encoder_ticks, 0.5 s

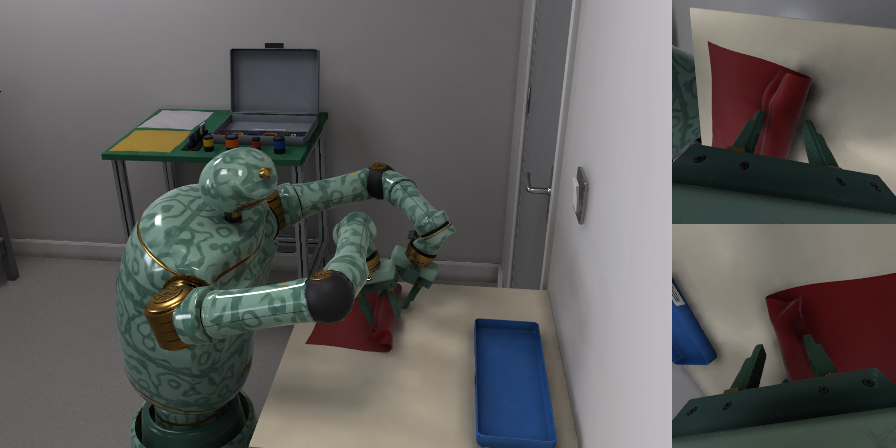R joints 126 6 -93 107 -125 104 154, 483 50 56, 29 3 -96, -95 -8 -29, 53. L joints 118 38 -97 98 162 -122 18, 486 171 27, -43 -4 -90, 90 8 -43, 53. Torso joints 134. Base. Camera 742 -1263 933, -24 87 -44, 97 25 -3
3481,2112,994,3260,629,3232,3800,53,3392,2480,949,3158,3889,655,2249,53,134,0,0,2048

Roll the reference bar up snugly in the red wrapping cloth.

3482,2112,995,3256,634,3234,3795,53,3390,2481,948,3162,3885,658,2252,30,134,0,0,2048
